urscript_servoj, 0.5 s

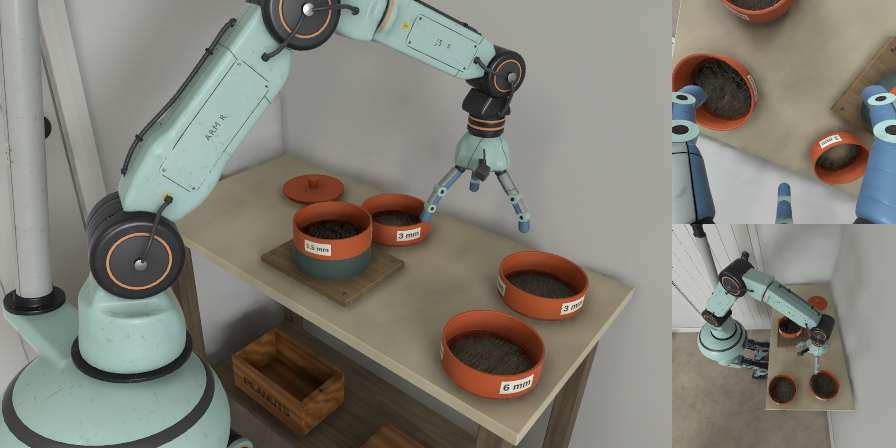R joints 24 25 81 5 65 -116, 489 -221 159, -1 0 -100, 0 100 0, 142, tips 0 -95 139, 82 47 139, -81 47 139. Torso joints 156. Base. Camera -350 -652 655, 64 58 -50, 67 -74 0
servoj([0.4255, 0.4320, 1.4086, 0.0810, 1.1336, -2.0273])
rq_move(0)
set_thumb([0.000, -0.095, 0.139])
set_index([0.082, 0.047, 0.139])
set_middle([-0.081, 0.047, 0.139])
set_torso([0.156])
set_base([0.000, 0.000, 0.0000])

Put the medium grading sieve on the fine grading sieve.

servoj([0.5474, 0.7660, 0.8463, 0.1002, 1.3648, -2.1330])
set_thumb([0.000, -0.094, 0.139])
set_middle([-0.081, 0.048, 0.139])
set_base([0.000, 0.000, -0.0001])
